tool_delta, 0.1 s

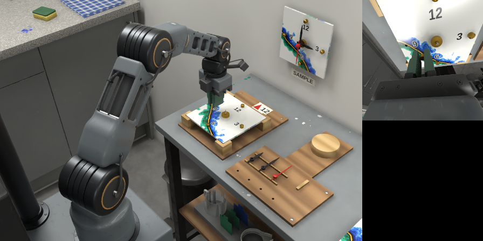R 59 802 1078, 0 100 0, 61 -1 -79, 10. Camera 1747, -4 63 78, 100 6 0

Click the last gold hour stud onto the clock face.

R511466519501500500490
